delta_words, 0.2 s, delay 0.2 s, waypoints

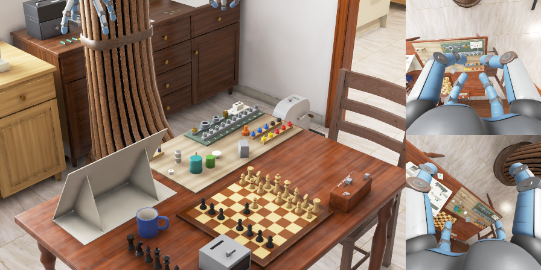R -441 750 2203, 0 100 0, 74 0 67, 195, tips 0 -110 179, 109 0 179, 0 109 179, -109 0 179. L 87 773 2511, 0 100 0, 5 0 100, 49, tips 0 35 179, 35 0 179, 0 -34 179, -34 0 179. Base. Camera 2042, 0 49 87, 100 1 0

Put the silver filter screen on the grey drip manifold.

R left 1 down 2 near 4 tipaway 0t500500500i500500500m500500500r500500500 L left 2 down 1 near 4 ccw 1 open 1t500500500i500500501m500500500r499500501 B524457505
